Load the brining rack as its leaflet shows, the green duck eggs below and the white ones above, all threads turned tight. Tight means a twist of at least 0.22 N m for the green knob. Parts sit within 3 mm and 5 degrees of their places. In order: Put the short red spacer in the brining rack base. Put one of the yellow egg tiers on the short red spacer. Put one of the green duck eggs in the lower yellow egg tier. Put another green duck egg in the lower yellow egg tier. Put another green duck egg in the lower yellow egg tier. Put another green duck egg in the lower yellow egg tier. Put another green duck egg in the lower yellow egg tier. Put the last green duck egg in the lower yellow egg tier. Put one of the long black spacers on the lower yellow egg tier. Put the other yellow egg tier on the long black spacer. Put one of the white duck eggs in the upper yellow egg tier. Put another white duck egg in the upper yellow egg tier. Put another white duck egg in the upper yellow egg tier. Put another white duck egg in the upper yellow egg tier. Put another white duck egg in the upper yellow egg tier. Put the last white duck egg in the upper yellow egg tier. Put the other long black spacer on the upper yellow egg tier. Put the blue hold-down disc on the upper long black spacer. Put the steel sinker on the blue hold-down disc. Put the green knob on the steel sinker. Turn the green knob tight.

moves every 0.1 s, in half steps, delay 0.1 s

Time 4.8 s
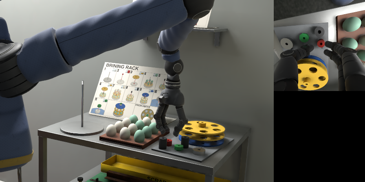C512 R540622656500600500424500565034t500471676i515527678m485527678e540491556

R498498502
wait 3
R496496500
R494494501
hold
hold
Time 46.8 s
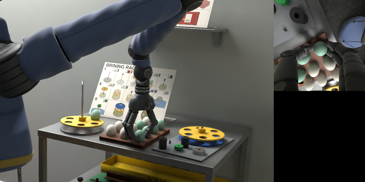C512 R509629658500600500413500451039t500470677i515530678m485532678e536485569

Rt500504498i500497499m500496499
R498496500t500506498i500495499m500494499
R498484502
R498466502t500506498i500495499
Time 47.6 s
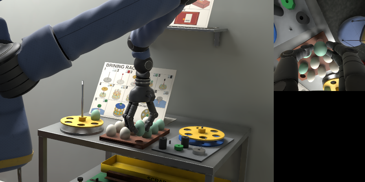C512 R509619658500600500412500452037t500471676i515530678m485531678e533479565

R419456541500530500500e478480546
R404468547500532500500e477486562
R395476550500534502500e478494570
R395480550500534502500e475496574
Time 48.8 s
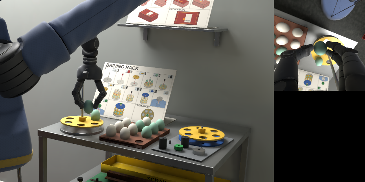C512 R450605687500600500402500521037t500471676i515529678m485531678e512473609

R412522544500530500500
R430534532500524502500e470534567
R457532519502514502500
R479526508
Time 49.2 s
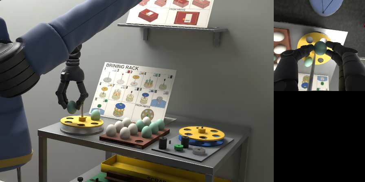C512 R432610696500600499409500541037t500471676i515529678m485531678e503478626

hold
R498502500
R498498500m500494498
hold
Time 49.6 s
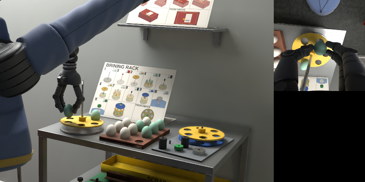C512 R429613697500600500410500543037t500471676i515529678m485531678e502481629

R498498500
hold
R498508500
R500526498
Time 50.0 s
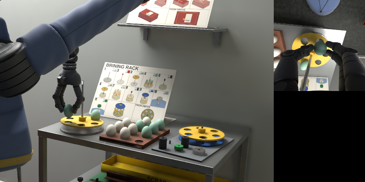C512 R429613697499600500410499543036t500471676i515529678m485531678e502481629

R500536498
R498536498
R496528500
R496516500
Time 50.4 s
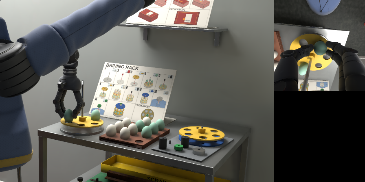C512 R430620697499600500410499543036t500471676i515529678m485531678e503485632

R498508500t500503499i500498499m500497499
Rt500499500i500499500m500499500
Rt500498500i500502500m500501500
Rt500497500i500503500m500503500
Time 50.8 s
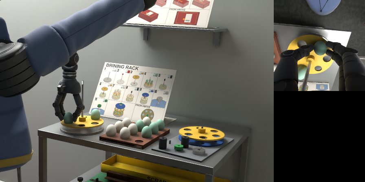C512 R429623697499600500410499543037t500471676i515529678m485532678e504487633

Rt500496500i500504500m500504500
Rt500496500i500504500m500504500
Rt500496500m500501500
Ri500502500
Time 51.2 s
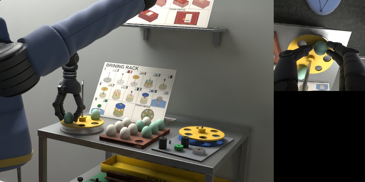C512 R430623697499600500410499543044t500467676i515532678m485535678e504487633

hold
Ri500501500
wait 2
R498484500e493486495
R498470500
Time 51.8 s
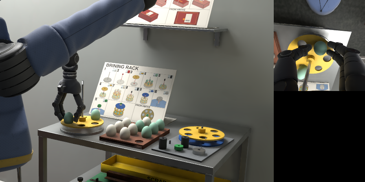C512 R430623697499600500410499543049t500464676i515535678m485535678e504487633

R506454497498496500500
R521446494498490500500
R548448488500480500500
R577458479500472500500
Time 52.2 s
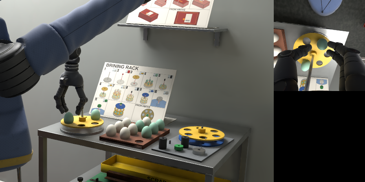C512 R433613696500600500408500538049t500464676i515535678m485535678e503481628

R596468473500468500500e539470422
R600476472500468498500
R600482472500468498500
R600490474498468498500
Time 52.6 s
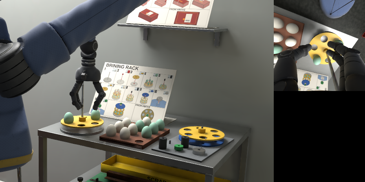C512 R450608691500600500402499519049t500464676i515535678m485535678e511474612

R602498474498468498500e532494435
R602502474500468498500e530496437
R602506472500468498500e529500439
R600510472500468498500e529504445
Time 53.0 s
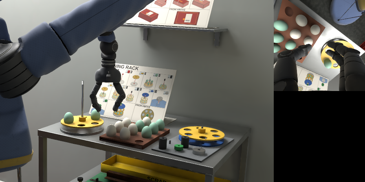C512 R475607685500600500400500492049t500464676i515535678m485535678e519473597

R600514474500468498500e526508451
R600516474500468498500e526510453
R600520474498466498500e523512456
R596520473500468498500e521514462
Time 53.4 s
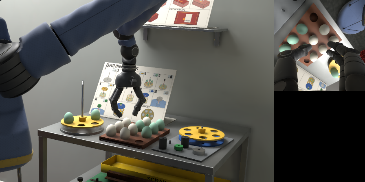C512 R497611678499600500405499469049t500464676i515535678m485535678e524474586

R585518478500472498500e518512468
R569516480500478498500e515510476
R548512486500488498500
R527506491
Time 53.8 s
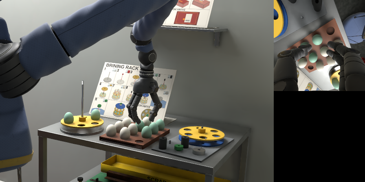C512 R513615674499600500412499453049t500464676i515535678m485535678e528476578

R510500497
hold
hold
hold
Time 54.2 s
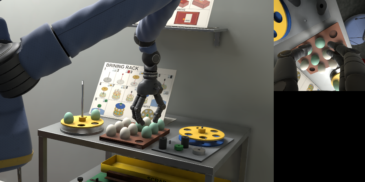C512 R517616673500600500413500451049t500464676i515535678m485535678e529477577

R498514500
R498530500
R498548502
R498554502t500504500i500496500m500496500e520548518
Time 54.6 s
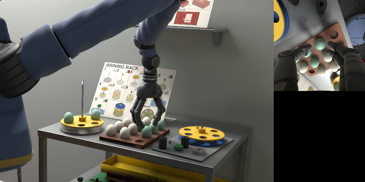C512 R517620673500600500413500451049t500464676i515535678m485535678e530479578

R496546500t500505500i500495500m500495500e521546513
R498528500m500495500e513532508
R496510500t500505500i500495500m500495500e508518503
Rt500505500i500501500m500500499
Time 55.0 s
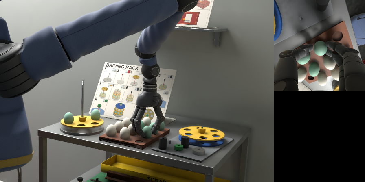C512 R517629673500600500413500451040t500469676i515531678m485532678e533486580

Rt500500501i500499500m500499500
Rt500502499i500498499m500497499
R498496500t500505498i500494499m500494499
R498484500i500495499
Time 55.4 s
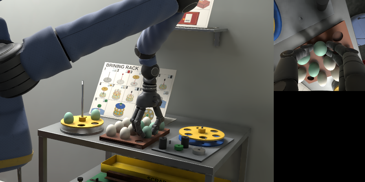C512 R517629673500600500413500451039t500470677i515530678m485531678e534487580

R496468502498498500500t500506498
R487444507m500495499
R475426511i500496499
R453420521e473456505
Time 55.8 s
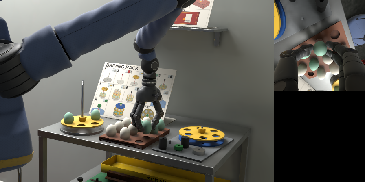C512 R516621674500600500413500451037t500470676i515529678m485530678e532483579

R434424530e467456520
R417440537e468466536
R408454542e471476545
R404468543e472484551
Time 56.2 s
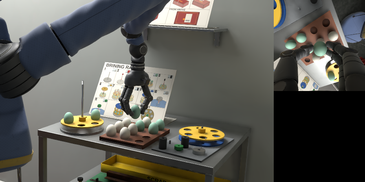C512 R501607680500600499413500451037t500470676i515529678m485530678e525474583

R404478545e471490557
R402488545e471498561
R400498545e472506565
R402514543e473514571
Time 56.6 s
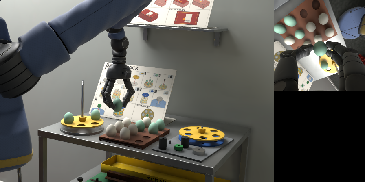C512 R481604689500600499413500451037t500470676i515529678m485530678e518470595

R407526541e475520574
R421534535e480528566
R438536527e486530553
R457528519e492524535
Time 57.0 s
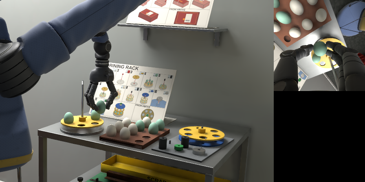C512 R464610697501600499413500451037t500470676i515529678m485530678e512474611

R473516511e497516522
R487506505e503510508
Re504506500
hold
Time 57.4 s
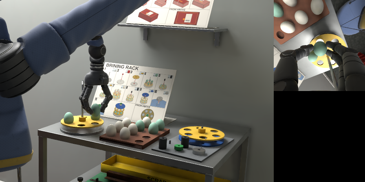C512 R459613699500600499413500451037t500470676i515529678m485530678e510477616

hold
R496518502502500500500
R496540502
R498546500
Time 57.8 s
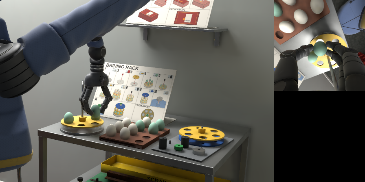C512 R459616699500600500413500451037t500470676i515529678m485530678e510478617

R498538502
R498524500e503516512
R496514500t500504499i500497499m500496499e499508508
R496504500t500501500i500499500m500499500
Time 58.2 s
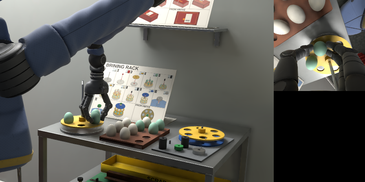C512 R459623700500600500413500451037t500470676i515529678m485530678e512483620

Rt500499500i500501500m500501500
Rt500498500i500502500m500502500
Rt500497500i500504500m500503500
Rt500496500i500504500m500504500
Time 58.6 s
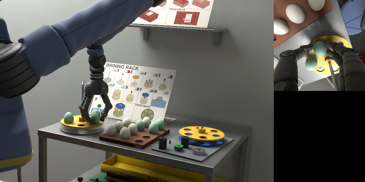C512 R459624700500600500413500451041t500468676i515531678m485532678e512483620

hold
Rt500497500m500501500
hold
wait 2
R498486502
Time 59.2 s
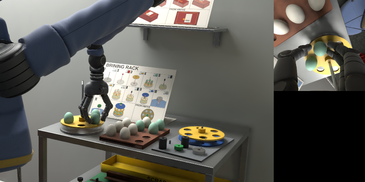C512 R459624700500600500413500451048t500464676i515534678m485535678e512483620

R498468500
R506446499
R519430496
R543430493e506460452
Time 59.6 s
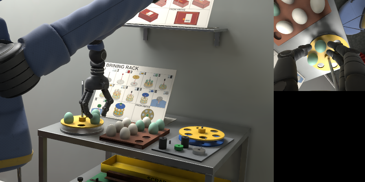C512 R460616699500600500413500450048t500464676i515535678m485535678e512480617

R568444488e512468447
R590468484e524486446
R601490482498502500500e530502451
R605504484e531510455
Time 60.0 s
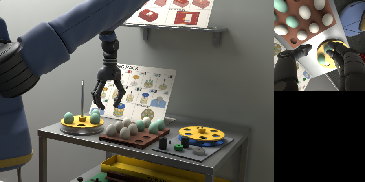C512 R476607696500600500413500451048t500464676i515535678m485535678e514473606

R603512484e531514461
R603516482e531516463
R601518482e528518467
R601520482e526520471
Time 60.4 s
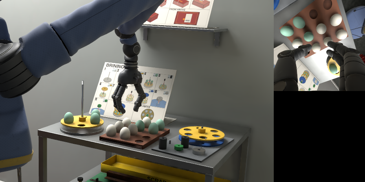C512 R499610693499600500413499451048t500464676i515535678m485535678e521475597

R599520481
R588518484
R572516488
R549510492
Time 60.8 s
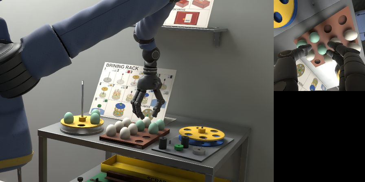C512 R519614689499600500413499451048t500464676i515535678m485535678e526479590

R529504495
R510500497
hold
hold
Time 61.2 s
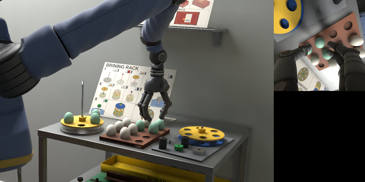C512 R525616688499600500413499451048t500464676i515535678m485535678e528481589

R498512502
R498530500
R498548500e510528515
R498556500t500504500i500496500m500495500
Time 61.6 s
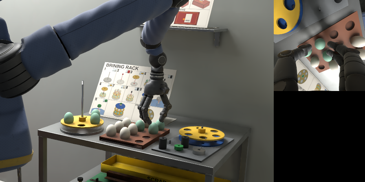C512 R525620688500600500413499451048t500464676i515535678m485535678e529483589

R496544502t500505500i500495500
R496528500i500495500m500495500
R498510500t500505500i500495500m500495500
Rt500505500i500501500m500500499
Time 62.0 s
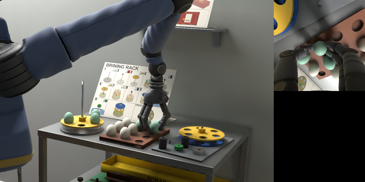C512 R525629688500600499413499451040t500468676i515530678m485531678e530488592

Rt500501500i500499500m500499500
Rt500503499i500497499m500496499
R496496500t500504498i500494498m500493498
R496484500500498498500
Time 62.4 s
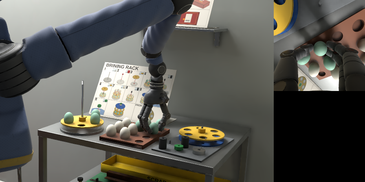C512 R525629688500600500413499451038t500470677i515530678m485531678e531489592

R498468502t500505499i500495499m500494499
R498442502t500506499
R494426503e483462488
R481430522e477466507
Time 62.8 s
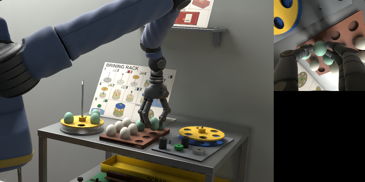C512 R525621688500600500413500451037t500470677i515529678m485530678e529485591

R466446546500498500500e472478535
R453464573500496500500e468492563
R443476588500494500500e462500580
R439488593500494500500e459510588
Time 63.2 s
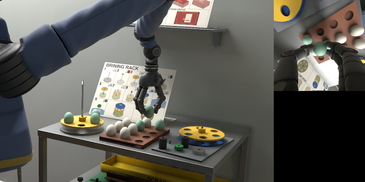C512 R517611700500600500414500449037t500470677i515529678m485530678e523479596

R437494591500494500500e457514588
R437496591e455516587
R437500593500496500500
R433502589500494500500
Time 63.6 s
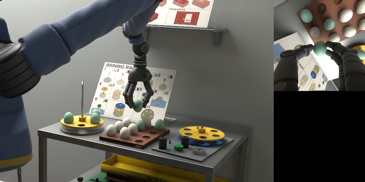C512 R505610719500600499416500446037t500470677i515529678m485530678e514480614

R426504584502494500500
R417502573502494498500
R407504557e450514563
R395504538502496500500e456508549
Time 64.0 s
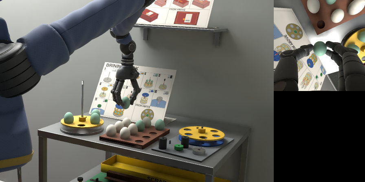C512 R489611736500600499418500442037t500470677i515529678m485530678e503484631

R391502517502494500500
R390502493502494500500
R392502475500494500500
R396502460
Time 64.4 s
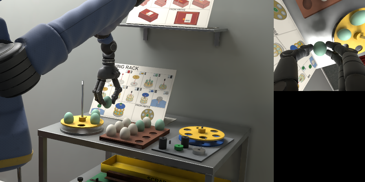C512 R466613738501600500420500440037t500470677i515529678m485530678e495484639

R403502452500496500500e496492500
R415500450500496502500e499490494
R431500452500496502500
R454500464
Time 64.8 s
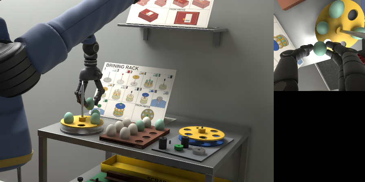C512 R447613728501600500422501437037t500470677i515529678m485530678e493481639

R472498479
R485498490
hold
hold
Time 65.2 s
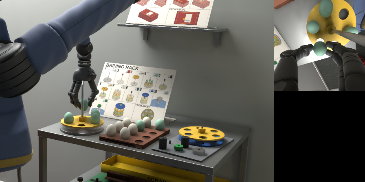C512 R442613724500600500423501437037t500470677i515529678m485530678e494481638

hold
R498518498
R498538498
R498544500
R498534500
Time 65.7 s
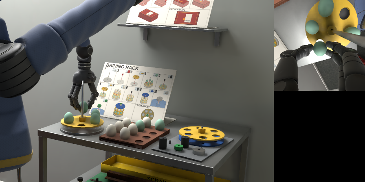C512 R442618724500600500423500437037t500470677i515529678m485530678e494484639

R498524500
R498514500t500505499i500497500m500496499
Rt500502500i500499500m500499500
Rt500499500i500501500m500501500
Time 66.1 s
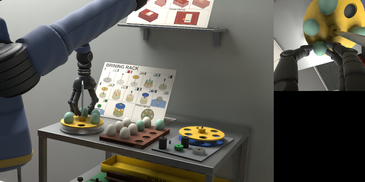C512 R442624724500600500423500437037t500470677i515529678m485530678e495488641

Rt500498500i500502500m500502500
Rt500496500i500503500m500503500
Rt500496500i500504500m500504500
Rt500496500
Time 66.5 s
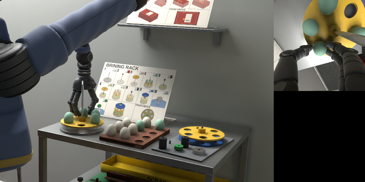C512 R442624724500600500423500437042t500467677i515531678m485532678e495488641

Ri500503500
hold
hold
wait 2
R498484498
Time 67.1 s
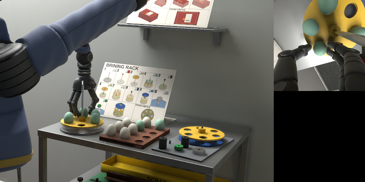C512 R442624724500600500423500437049t500463677i515535678m485535678e495488641

R500466500500498500500e495478491
R507448507500490502500e494466485
R520438514498482504500
R541444529498472504500
